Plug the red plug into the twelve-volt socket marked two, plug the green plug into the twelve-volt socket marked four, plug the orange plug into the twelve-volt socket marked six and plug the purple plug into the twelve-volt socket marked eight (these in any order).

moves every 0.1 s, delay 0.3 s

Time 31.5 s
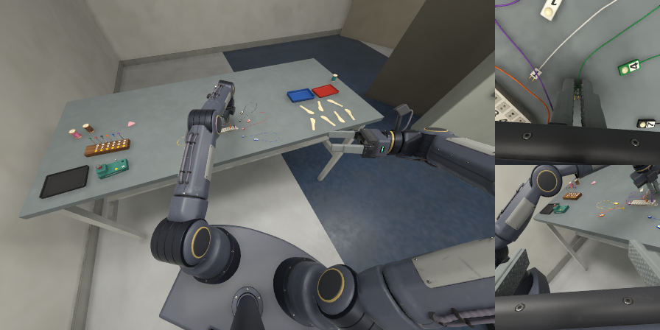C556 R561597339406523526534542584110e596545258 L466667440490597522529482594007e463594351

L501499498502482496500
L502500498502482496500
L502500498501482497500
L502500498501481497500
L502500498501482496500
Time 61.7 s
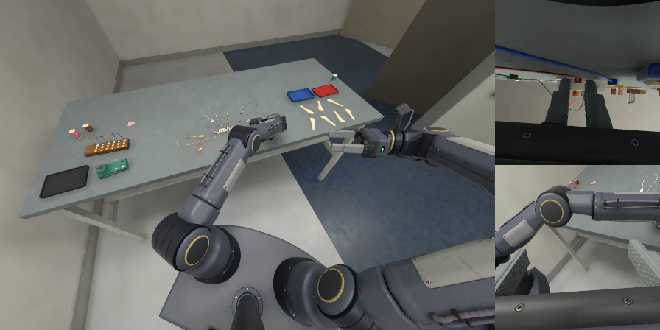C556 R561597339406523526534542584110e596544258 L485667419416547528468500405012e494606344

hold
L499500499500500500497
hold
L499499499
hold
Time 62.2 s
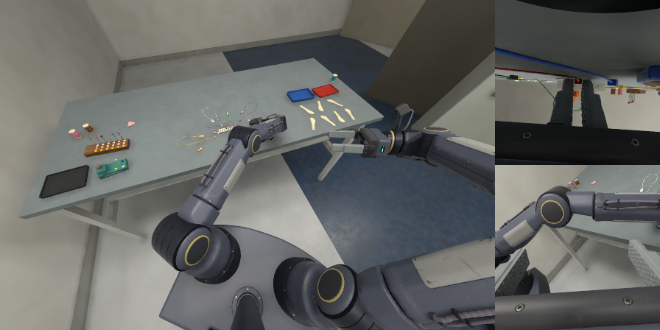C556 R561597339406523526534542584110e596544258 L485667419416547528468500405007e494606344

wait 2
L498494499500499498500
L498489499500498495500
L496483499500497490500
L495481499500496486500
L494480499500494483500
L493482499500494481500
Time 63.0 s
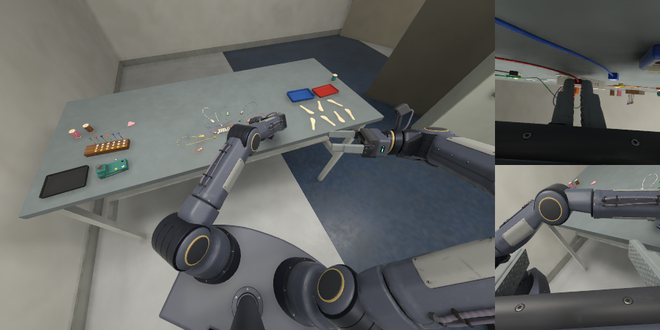C556 R561597339406523526534542584110e596544258 L485664419418551527470501405007e491600345

L490486499500494481500
L489488499500494482500
L487491499500494482500
L487493499500494482500
L486495499500494482500
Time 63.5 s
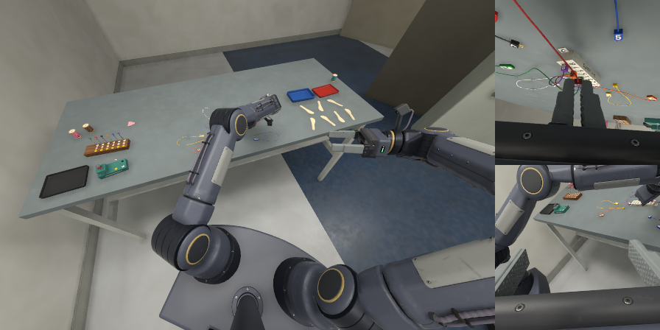C556 R561597339406523526534542584110e596544258 L481655419436574520481509402007e477584345

L485496500500494481500
L484497499500494481500
L484498499500494482500
L484499499500494482500e462495497
L485500499500494481500
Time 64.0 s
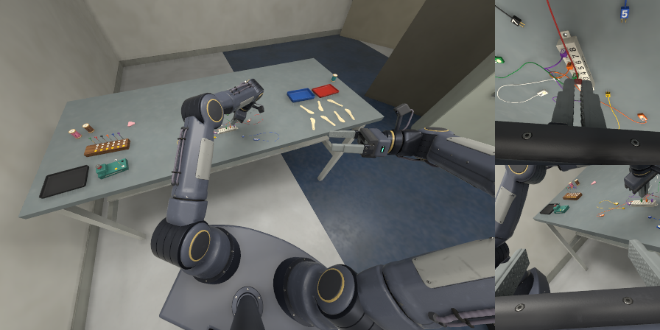C556 R561597339406523526534542584110e596545258 L474653420461591514496514401007e460576344

L485501499501494481500
L485501499501494482500
L487502499500494482500
L488504500500494482500
L489505500500494482500
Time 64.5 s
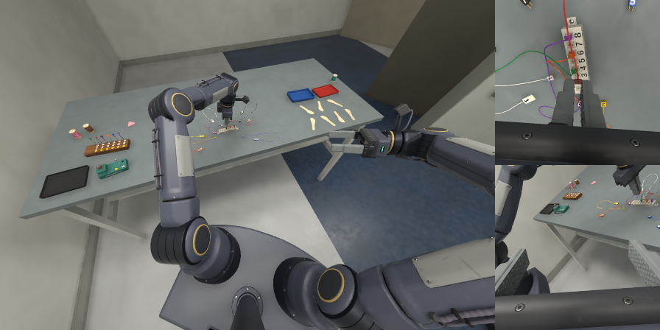C556 R561597339406523526534542584110e596545258 L466653419492599513511514402007e441573341

L490506499500495482500
L492508498500495482500
L494510499500494482500
L496511499500495484500
L498511499501496487500
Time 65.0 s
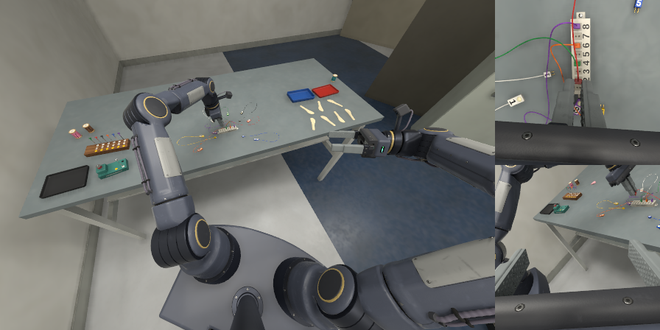C556 R561597339406523526534542584110e596545258 L461656420523596514525508404007e425578339

L499508499501498493500
L500505499500499497500
hold
hold
hold
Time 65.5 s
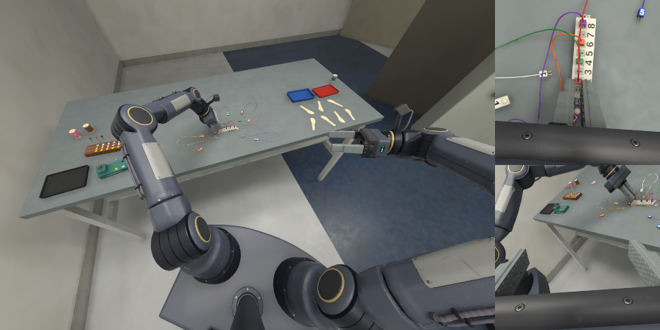C556 R561597339406523526534542584110e596545258 L459661420543589517533502406007e417583337

hold
hold
L501499499
hold
L501499498
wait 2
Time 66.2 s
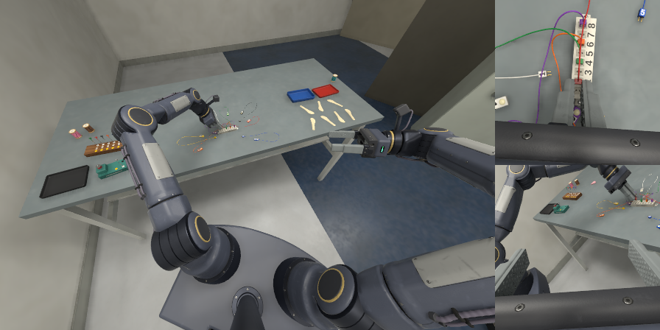C556 R561597339406523526534542584110e596545258 L459662420543589517533501406007e417584337

hold
L500500500
L500502499
L501502499
L500502499
L500502499
hold
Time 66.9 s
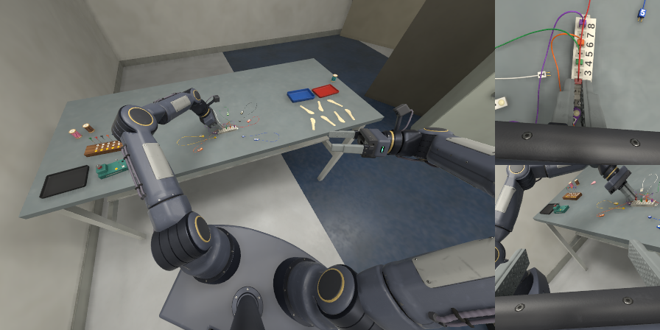C556 R561597339406523526534542584110e596545258 L460663419543589517533501406007e417584338

hold
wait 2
L500501499
L500503499
L500505499
L500506499
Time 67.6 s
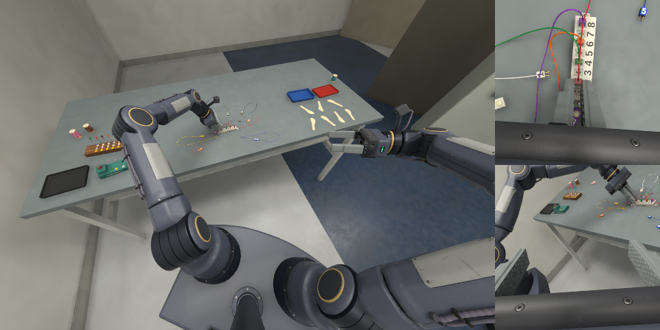C556 R561597339406523526534542584110e596545258 L460663419543589517533502406007e417584338

hold
hold
L500502499
hold
hold
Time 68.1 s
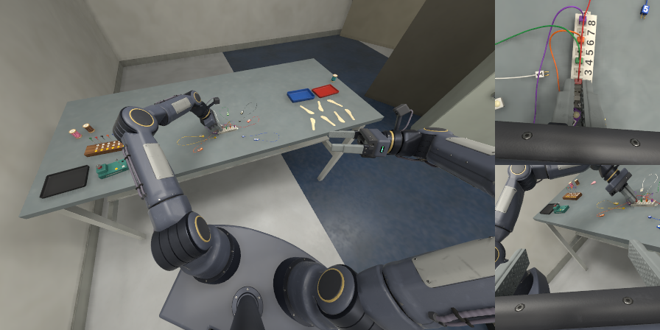C556 R561597339406523526534542584110e596545258 L460665419543589517533501406007e417585338

L500501499
L500500499
L500499499
hold
hold
L500498499500500500509
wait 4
L500499499
hold
hold
L500495499
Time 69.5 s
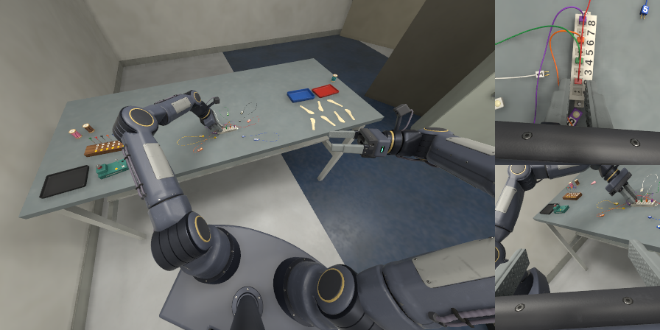C556 R561597339406523526534542584110e596545258 L460664419543589516533501406016e417585338

L500489499
L499479498
L496471497
L487465494
L478463492
L472463489
L470466489
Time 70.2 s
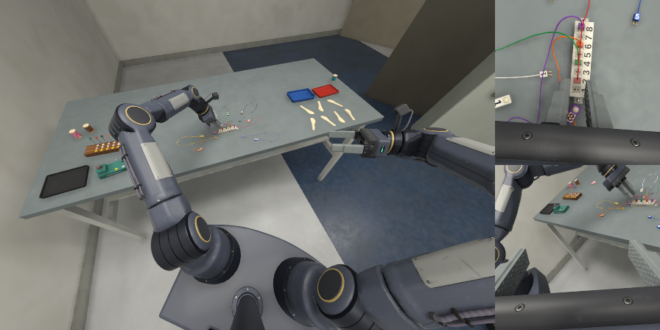C556 R561597339406523526534542584110e596545258 L458655419543589517533501406016e417579335

L475474490
L483481493
L492490496
L497497498
hold
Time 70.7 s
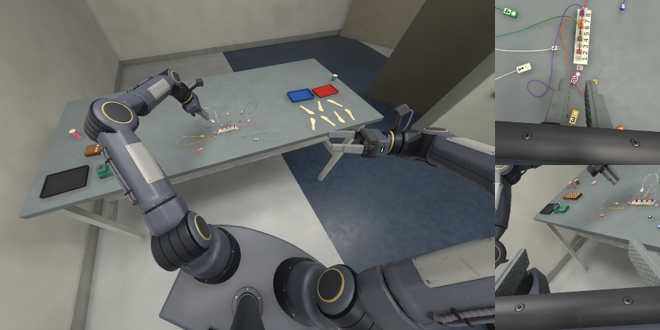C556 R561597339406523526534542584110e596545258 L445638414543589517533502406016e412571327

L500499499
hold
hold
hold
hold
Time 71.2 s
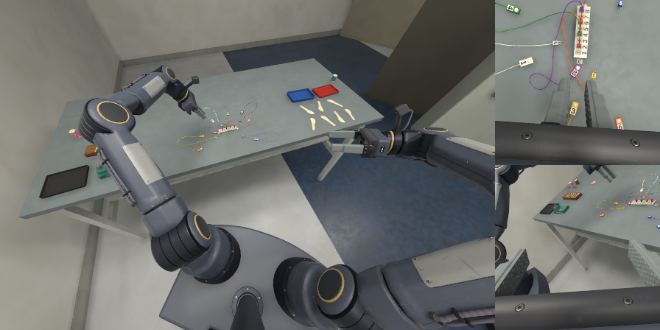C556 R561597339406523526534542584110e596545258 L443637414543589517533501406016e412571327

hold
hold
hold
hold
hold
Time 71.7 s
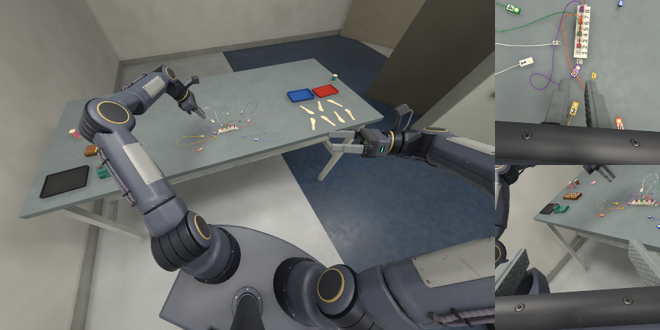C556 R561597339406523526534542584110e596545258 L443637414543589516533501406016e412571327

done
